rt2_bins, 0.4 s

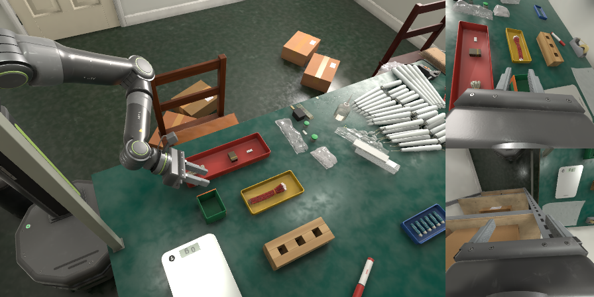R 595 91 539, 0 0 -100, 0 100 0, 110. L 335 580 132, 38 76 -52, 92 -27 27, 36. Camera 705 447 857, -50 26 -83, 42 91 3

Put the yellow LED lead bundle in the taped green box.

0 128 128 128 128 128 128 0 68 113 91 113 180 153 173
